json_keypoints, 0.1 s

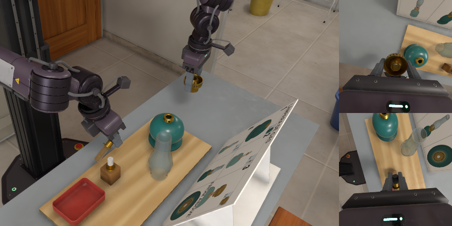R 509 -129 165, 13 33 -93, 99 -12 9, 15. L 516 201 189, 0 0 -100, 22 -98 0, 58. Base. Camera 940 -554 784, -42 64 -65, 78 62 11
{"right": {"points": [493.6, -168.7, 276.7, 491.6, -126.5, 163.1, 525.9, -130.5, 166.3]}, "left": {"points": [515.8, 201.2, 309.2, 524.5, 163.1, 189.2, 507.4, 239.4, 189.2]}, "base": [0.0, 0.0, 0.000]}

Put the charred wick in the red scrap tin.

{"right": {"points": [501.1, -197.7, 269.7, 492.0, -185.1, 149.9, 521.0, -185.6, 151.1]}, "left": {"points": [515.8, 200.7, 309.6, 523.0, 168.9, 189.6, 508.7, 232.8, 189.6]}}
